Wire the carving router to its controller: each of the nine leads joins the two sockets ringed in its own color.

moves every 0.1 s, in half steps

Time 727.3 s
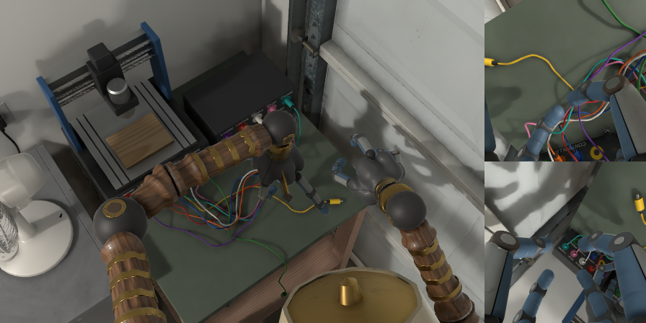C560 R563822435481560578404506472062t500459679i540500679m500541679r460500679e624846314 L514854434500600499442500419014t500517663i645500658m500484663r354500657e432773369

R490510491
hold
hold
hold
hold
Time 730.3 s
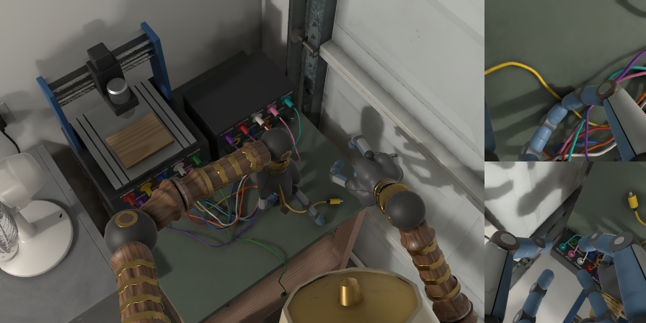C560 R563823434480560577404505472062t500459679i540500679m500541679r460500679e623846314 L513874435501600500443500418000t500507663i645500658m500491663r354500657e435783367

Lt500500499m500502499
Lt500496496i498500502m500507495r503500502
Lt500492494i493500506m500511491r507500506
Lt500490493m500514490r508500506
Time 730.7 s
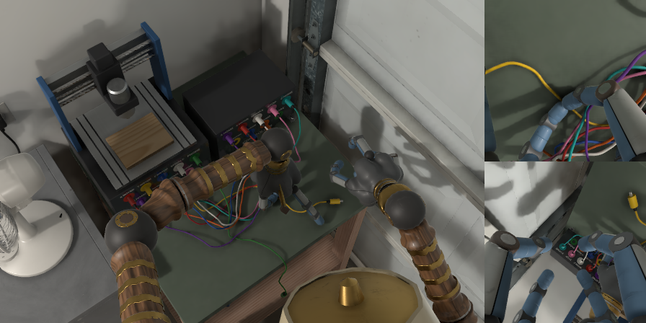C560 R563823434480561577404505472062t500459679i540500679m500541679r460500679e623846314 L513874435501600500443500418000t500508663i643500660m500492663r357500660e435783367

Li492500506r508500506
Li492500506r508500506
Li492500506m500514489r508500505
Li492500505r508500505
Li492500505r508500505
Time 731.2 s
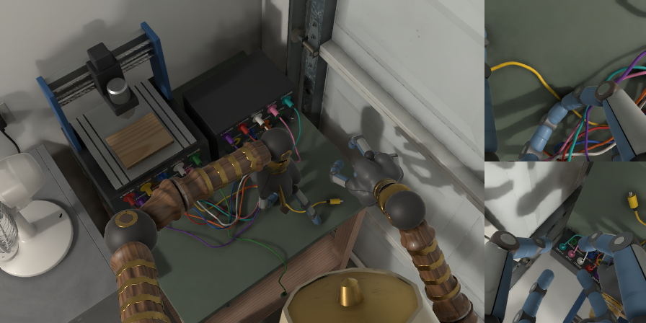C560 R563823434480560577404505472062t500459679i540500679m500541679r460500679e623846314 L513873435501600500443501418000t500507664i636500666m500492664r364500665e435783367

L498500496i492500505r508500505
L498480495i492500505
L495456493i492500505r508500505e492476506
L492434492501498497500i492500505r507500504e480468504
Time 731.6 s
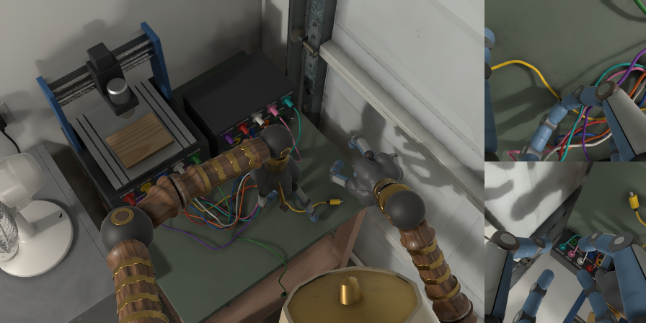C560 R563823435480561577404505472062t500459679i540500679m500541679r460500679e623846314 L513867434501600500443501418000t500507664i628500671m500492664r372500670e434780368

L488422488502494495500i492500505r506500504e463470495
L477418477505488487500i491500505r506500504e437480480
L467418471508484479500i494500503r506500503e411492461
L459420466509478472500r507500504e399508444
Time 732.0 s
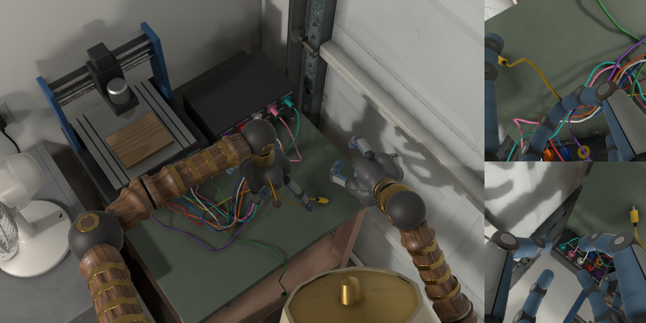C560 R563823434480560577404505471062t500459679i540500679m500541679r460500679e623846314 L508850430512599507453512413000t500507664i619500676m500492664r380500674e419776363

L454426461512474468500i498500501r506500503e394520429
L460436463512476468500i498500501
L468446468509478472500
L480456478506482480500
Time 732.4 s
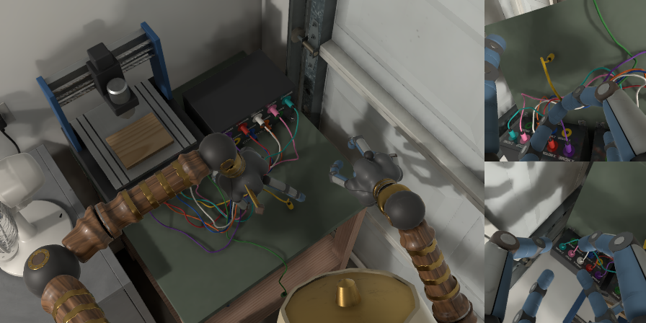C560 R563822434480560577404505471062t500459679i540500679m500541679r460500679e623846314 L500836423531593519473528408000t500507664i617500677m500492664r384500677e399781347

R499500498496502502500 L488466488506488484500i499500500
R488502497480508513500 L495474493504492489500
R473506494465514524500 L498476495502494490500i499500500
R466506493458516529500 L499476498503494492500e491502489
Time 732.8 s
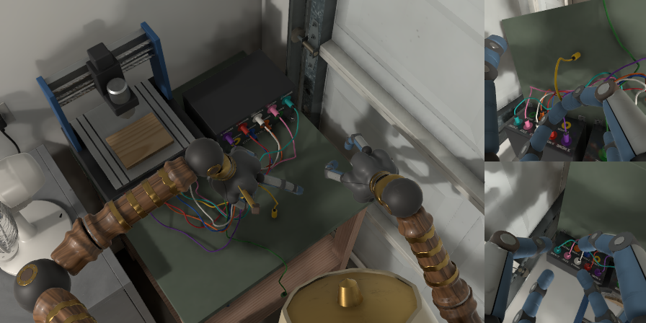C560 R559824433477571567403488479062t500459679i540500679m500541679r460500679e623843322 L499830422537590524482532407000t500507664i615500677m500492664r384500677e393784341

R464506492456518530500 L501478497503494492500e492500491
R466506493455518531500 L500476496503494492500
R466506493455516531500 L500474496503494492500
R466506493456516530500 L501468497504494494500
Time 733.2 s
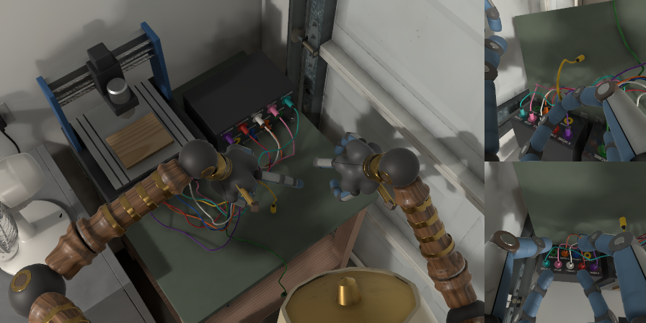C560 R550826432466583544408462501062t500459679i540500679m500541679r460500679e621836335 L499825422541587528488535407000t500507664i615500677m500492664r384500677e391784338

R466508493456516530500 L501462497502496495500
R469508494456516530500 L501454497
R469508494456518530500 L501446497501498497500e496472511
R466508493458518529500 L501438497
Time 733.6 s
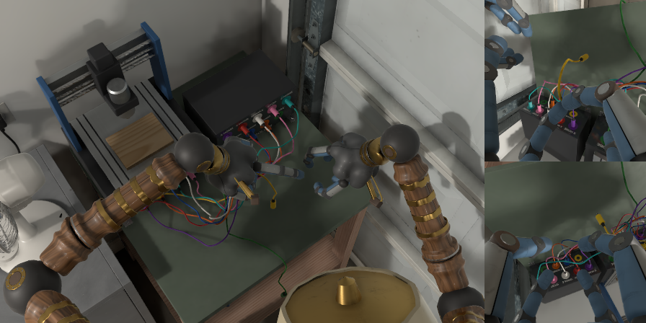C560 R542828430451585521420447529062t500459679i540500679m500541679r460500679e616834342 L499815422542586530491536407000t500507664i615500677m500492664r384500677e390781339

R468510492458516529500 L501438497
R468510492457516532500 L502460499
R468510492457518532500
R468512492456518530500 L499498498
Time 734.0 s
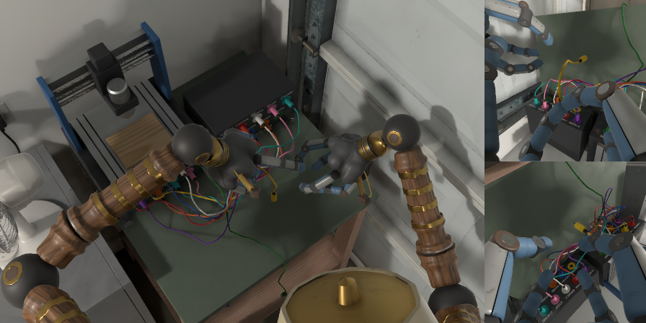C560 R534830428434575502439445557062t500459679i540500679m500541679r460500679e611834343 L500808422542586530491536407000t500507664i615500677m500492664r384500677e390777341

R469512494460516529500 L499498498
R482506495477510517500
R496500495
R501498497501500502500
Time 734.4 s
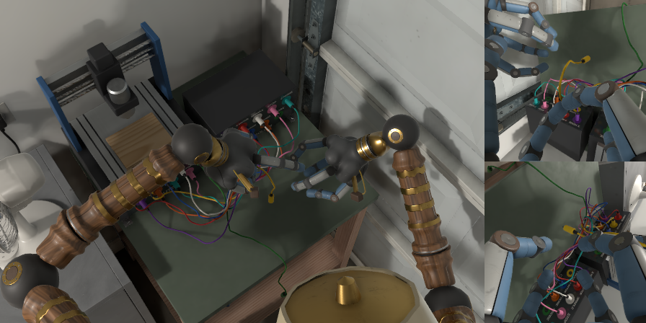C560 R530831427426568496449448568062t500459679i540500679m500541679r460500679e608835343 L499808422543586530491536407000t500507664i615500677m500492664r384500677e390777341

hold
R502498499
hold
R504498498
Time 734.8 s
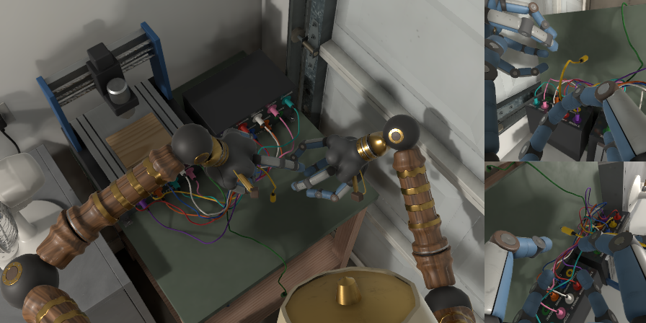C560 R531831427426567496449448568062t500459679i540500679m500541679r460500679e608835342 L499808422543586530491536407000t500507664i615500677m500492664r384500677e390777341

R504498500 L504498498
R504498498
hold
hold
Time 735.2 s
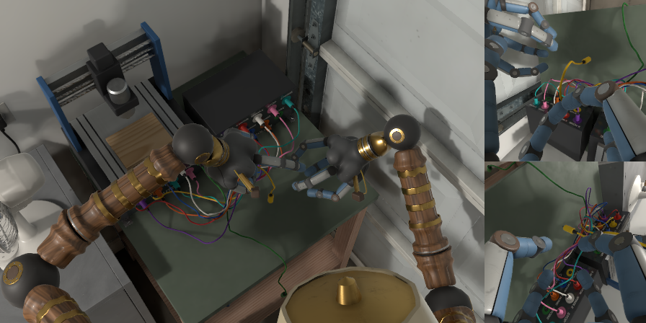C560 R531831427426567496449448568062t500459679i540500679m500541679r460500679e608835342 L500808423543586530491536407000t500507664i615500677m500492664r384500677e390777341

hold
hold
hold
hold
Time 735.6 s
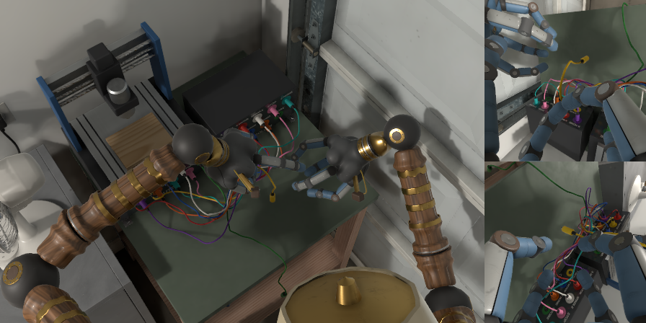C560 R531831427426567496449448568062t500459679i540500679m500541679r460500679e608835342 L500808423543586530491536407000t500507664i615500677m500492664r384500677e390777341

hold
hold
hold
hold
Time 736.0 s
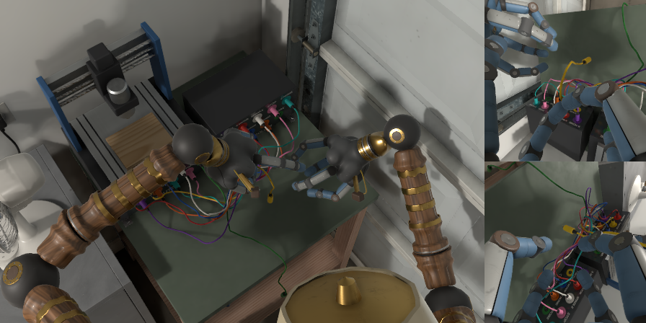C560 R531831427426567496449448568062t500459679i540500679m500541679r460500679e608835342 L500808423543586530491536407000t500507664i615500677m500492664r384500677e390777341

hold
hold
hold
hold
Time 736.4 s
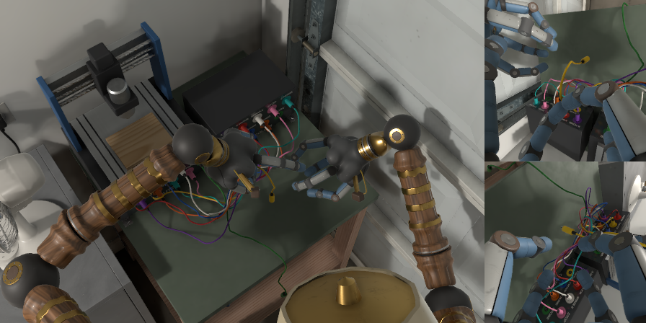C560 R531831427426567496449448568062t500459679i540500679m500541679r460500679e608835342 L500808423543586530491536407000t500507664i615500677m500492664r384500677e390777341

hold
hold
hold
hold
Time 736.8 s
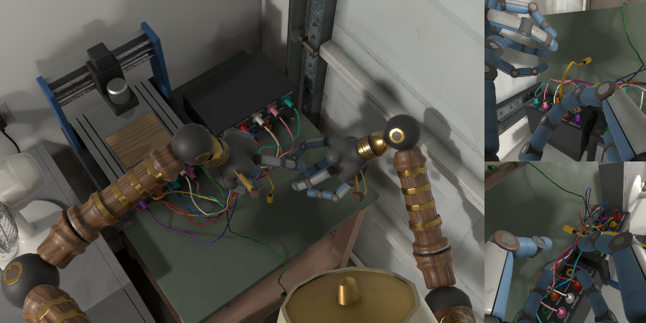C560 R531831427426567496449448568062t500459679i540500679m500541679r460500679e608835342 L500808423543586530491536407000t500507664i615500677m500492664r384500677e390777341

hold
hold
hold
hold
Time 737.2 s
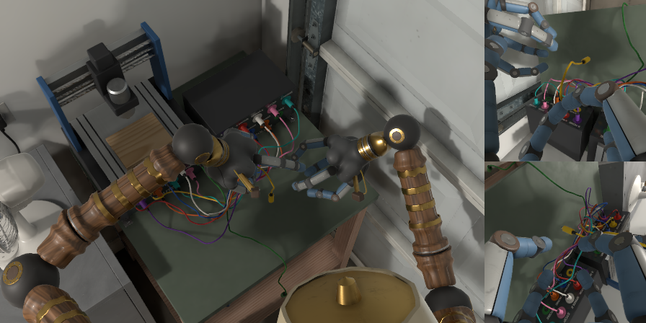C560 R531831427426567496449448568062t500459679i540500679m500541679r460500679e608835342 L500808423543586530491536407000t500507664i615500677m500492664r384500677e390777341

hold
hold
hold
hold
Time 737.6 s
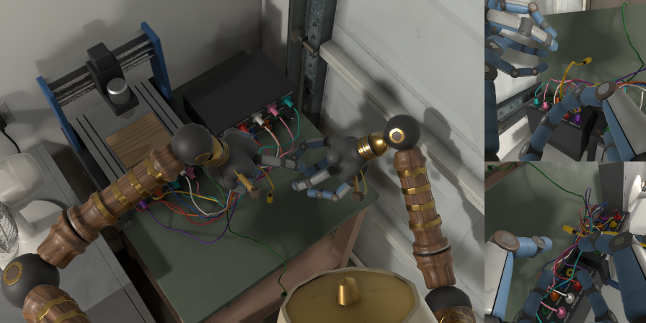C560 R531831427426567496449448568062t500459679i540500679m500541679r460500679e608835342 L500808423543586530491536407000t500507664i615500677m500492664r384500677e390777341

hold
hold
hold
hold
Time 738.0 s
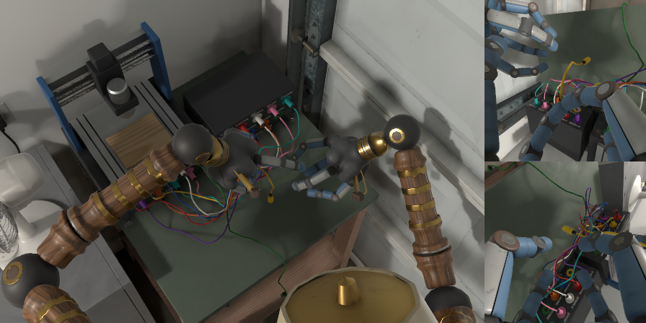C560 R531831427426567496449448568062t500459679i540500679m500541679r460500679e608835342 L500808423543586530491536407000t500507664i615500677m500492664r384500677e390777341

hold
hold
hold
R485512505501480493500
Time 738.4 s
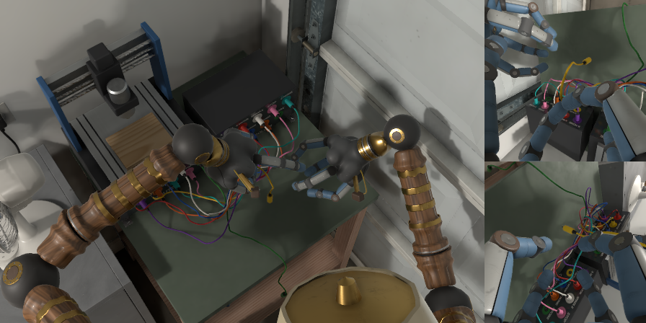C560 R531832427427568495447448567062t500459679i540500679m500541679r460500679e608835342 L500808422542586530491536407000t500507664i615500677m500492664r384500677e390777341

R467524510504458483500e497440573
R457528512505450481500e504420588
R460528509505454481500e505414585
R465524505504458483500e501416576
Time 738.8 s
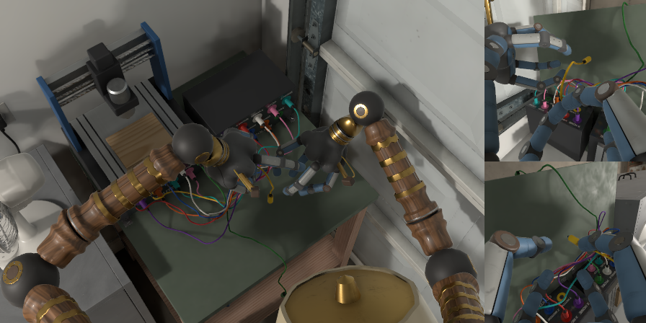C560 R522839429443577472420456541062t500459679i540500679m500541679r460500679e609820359 L500808423542586529491536407000t500507664i615500677m500492664r384500677e390777341

R467522499504464485500e493422564
R468518492504472489500e482446543
R469516485503480492500t500502500i498500500m500497500r503500500e472472525 L501498497
R470516481502486495500t500508500i492500500m500491500r508500500e472488515
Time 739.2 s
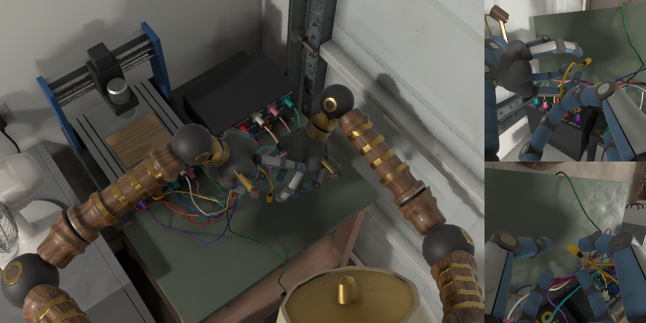C560 R515844427456582463410462523059t500461679i539500679m500539679r461500679e606809369 L500808423542586530491536407000t500507664i615500677m500492664r384500677e390777341

R473514479500490496500t500512500i489500500m500488500r512500500
R475510478501492497500t500512500i488500500m500487500r512500500
R475510478501494497500t500505500i495500500m500494500r506500500
R485506485502496499500t500505500i495500500m500494500r506500500
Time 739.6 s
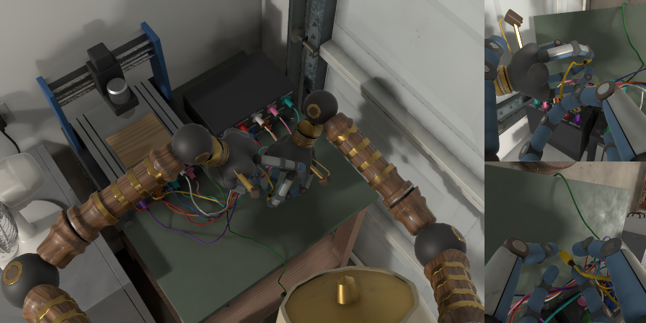C560 R510846423460583461408464518035t500473679i528500679m500527679r473500679e601809369 L500808423543586530491536407000t500507664i615500677m500492664r384500677e390777341

Rt500505500i495500500m500494500r506500500
R503498497500500500500t500505500i495500500m500494500r506500500
Rt500505500i494500500m500494499r506500499
Rt500505500i494500500m500494499r506500499
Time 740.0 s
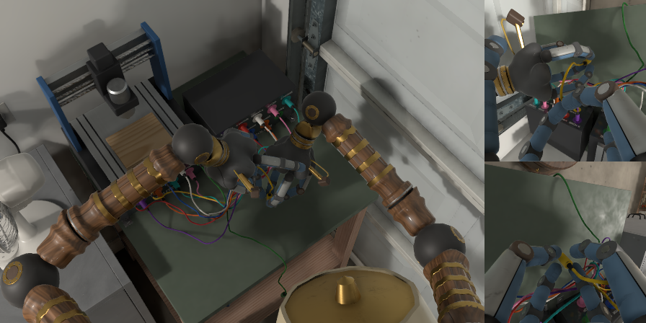C560 R510847423460583461408464518021t500479679i522500679m500520679r480500679e601809369 L500808423543586530491536407000t500507664i615500677m500492664r384500677e390777341

Rt500505500i494500500m500494500r506500500
Rt500505500i494500500m500495500r505500500
Rt500505500i494500500m500495500r505500500
Rt500501499i499500499m500499499r506500499
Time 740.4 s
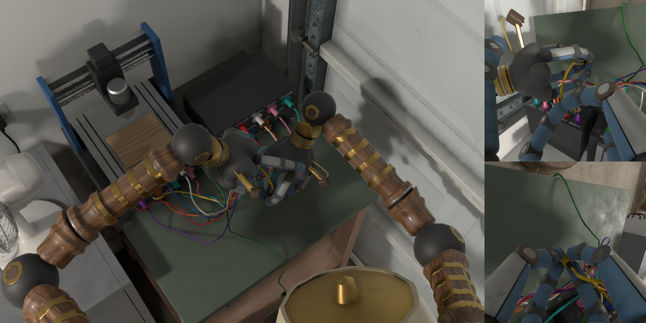C560 R510847423460583461408464518013t500484680i517500680m500516680r485500679e601809369 L500808423543586530491536407000t500507664i615500677m500492664r384500677e390777341

Rt500500499r506500500
Rt500510495i486500493m500486493r511500494
Rt500516492i476500487m500477487r519500487
Rt500517491i474501485m500476485r522500484
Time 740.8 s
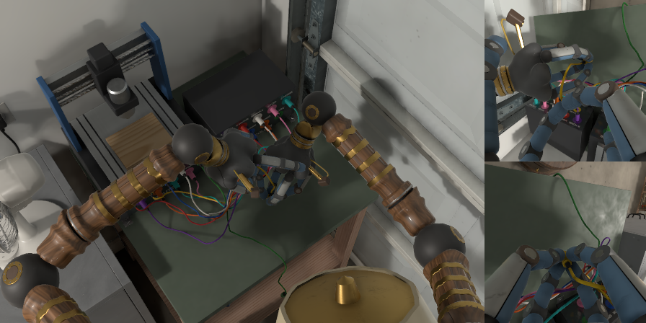C560 R510847423460583461408464518009t500486679i516500679m499514679r488500679e601809369 L500808423543586530491536407000t500507664i615500677m500492664r384500677e390777341

hold
Rm501477486
hold
Ri476500485r521500486
hold
L500500496i501500500m500514489
L494504492t500498495i508500496m500507492r492500496
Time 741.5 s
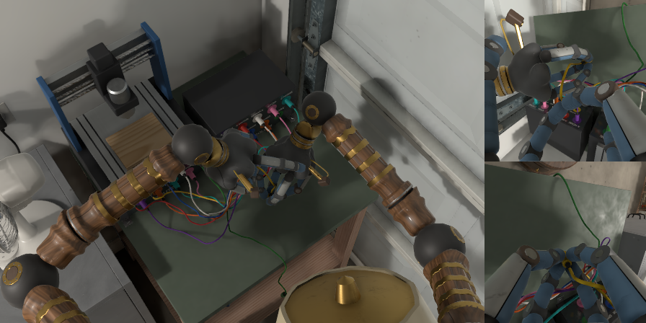C560 R510847423460583461408464518008t500486679i516500679m499514679r488500679e601809369 L499809422543586530491536407000t500507664i616500677m500492664r384500677e390777341

R500496500504498500500 L483508486501500502500t500510498i517500491m500493497r480500489
R497488508523488498500 L468510477503502501500t500515499i522500486m500484499r478500487
R496480515542480497500 L456510469503502501500t500517501i520500486m500482502r481500487e468510457
R495474519550476495500 L445510461503502503500t500510501i515500489m500488502r487500490
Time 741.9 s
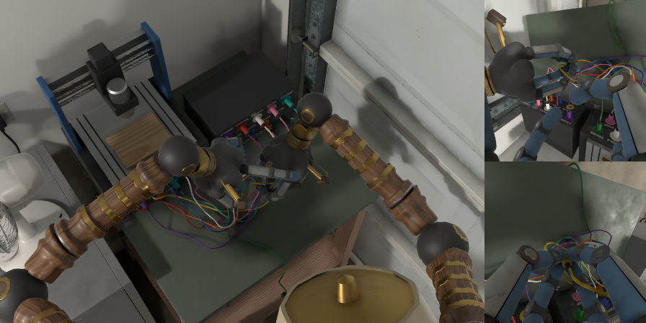C560 R509844426465591476407464500008t500486679i516500679m499514679r488500679e603808370 L491811417542585531490538408027t500524662i640500662m500477662r360500662e385779334

R495474519552474494500t500518489i473500483m501474483r524500483 L439510455
R497478519554474494500t500520487i470500480m501471480r527500480 L436512454501502502500
R498480521552474494500t500522486i467500478m501468478r529500478 L438512459502502504500e465512437
R498482521552474494500e530494498 L463508475e479502463
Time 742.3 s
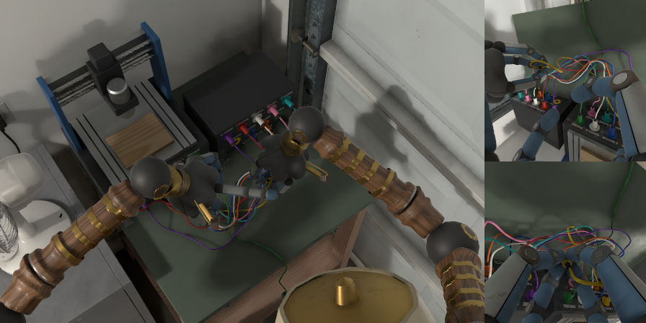C560 R508840432471596507408475468008t500486678i515500679m499514678r488500678e608807369 L477814409541585532488540409032t500526663i646500658m500474663r354500658e376783319

R498486521552474494500t500521486e533500494
R500496524553474496500m501469478e533510485 L504498498
R502504523553476496500e536518478
R501512522553476496500 L504498498500500500500
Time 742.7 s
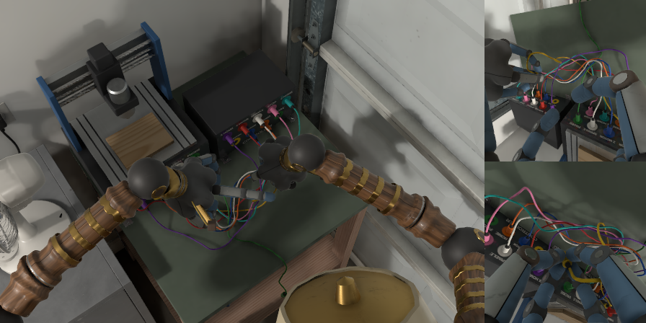C560 R508839439471587539416497445008t500486678i515500679m499514678r488500678e616808366 L477814408541586532488540409032t500526663i646500658m500474663r354500658e375782317

R502520523553474496500
R502526525552474494500 L501498497
R505528526552474494500
R502530525551476497500
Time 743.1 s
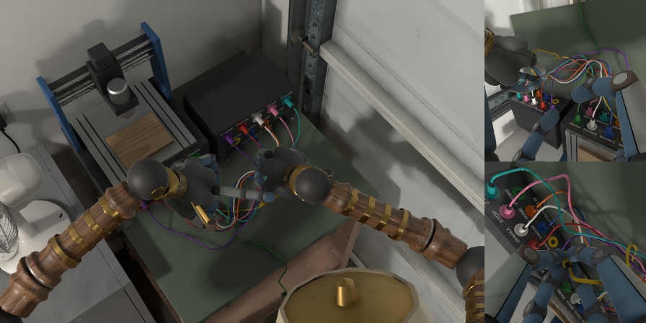C560 R507844446464568563430525433008t500486678i515500679m499514678r488500678e624815358 L477814408541586532488540409032t500526663i646500658m500474663r354500658e375782317

R501532526549476498500
R496532526547478497500
R491534528542480497500
R482536528537482499500
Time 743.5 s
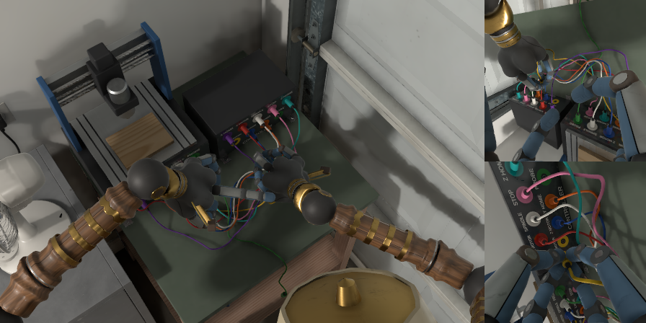C560 R505851453454546576442549435008t500486678i515500679m499514678r488500678e629822349 L477814408541586532488540409032t500526663i646500658m500474663r354500658e375783317

R477538528530484500500
R472540525528486499500
R468538527526488499500
R469538529526490499500
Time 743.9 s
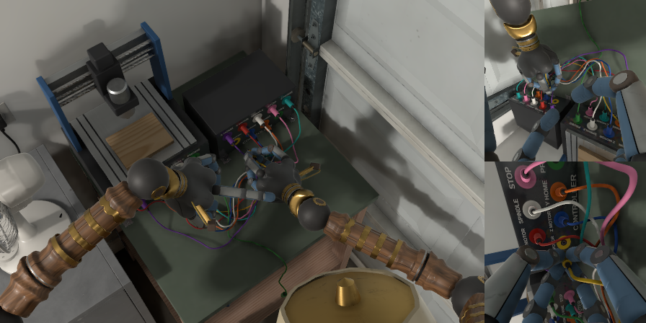C560 R498858459446531579450563441008t500486678i515500679m499514678r488500678e623828346 L477814408541586532488540409032t500526663i646500658m500474663r354500658e375782317

R473536527523490498500
R485526515514494498500
hold
Rt500519488i471500480m501472481r526500481
